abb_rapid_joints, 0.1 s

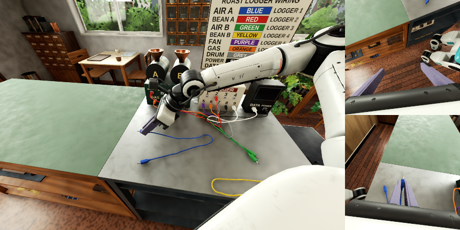R joints 120 53 -124 121 -86 35 11, 481 -107 951, 36 50 -78, 81 -59 0, 12. L joints 94 97 -69 121 -70 98 -22, 327 392 1020, 16 -20 -97, -77 -64 0, 128. Torso joints 323. Base. Head -29 40. Camera 144 -41 1302, 67 -37 -64, -49 -87 0
T_ROB_R: MoveAbsJ [119.8,52.8,-124.2,120.5,-86.5,35.2,11.1], vmax, fine, tool0;
T_ROB_R: g_MoveTo 11.8;
T_ROB_L: MoveAbsJ [94.4,97.1,-68.7,121.3,-70.3,98.2,-21.9], vmax, fine, tool0;
T_ROB_L: g_MoveTo 128.0;
Set_torso [323.1];
Set_base [0.0,0.0,0.0];
Set_head [-29.0,40.1];

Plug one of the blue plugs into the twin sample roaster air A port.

T_ROB_R: MoveAbsJ [122.2,52.3,-124.2,121.3,-93.4,37.9,26.6], vmax, fine, tool0;
T_ROB_R: g_MoveTo 0.0;
T_ROB_L: MoveAbsJ [94.3,97.1,-68.7,121.4,-70.4,98.1,-21.9], vmax, fine, tool0;
Set_torso [324.2];
Set_base [-0.1,0.0,0.0];
